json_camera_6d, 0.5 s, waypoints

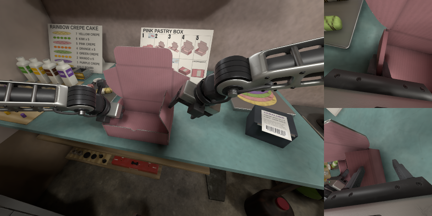R 72 8 427, -31 33 89, 89 43 15, 79. L -186 30 521, 11 26 96, 98 12 -14, 9. Base. Camera 390, 0 -75 -66
{"right": {"position": [0.072, 0.008, 0.427], "rotation": [0.333, -0.840, 0.428, 0.891, 0.429, 0.150], "gripper": 0.079}, "left": {"position": [-0.186, 0.030, 0.521], "rotation": [0.153, -0.959, 0.240, 0.982, 0.121, -0.143], "gripper": 0.009}, "base": [0.000, 0.000, 0.000]}

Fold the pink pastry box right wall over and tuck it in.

{"right": {"position": [0.038, 0.013, 0.447], "rotation": [0.350, -0.876, 0.331, 0.902, 0.411, 0.134], "gripper": 0.080}, "left": {"position": [-0.186, 0.036, 0.526], "rotation": [0.156, -0.958, 0.241, 0.982, 0.123, -0.143], "gripper": 0.000}, "base": [0.000, 0.000, 0.000]}
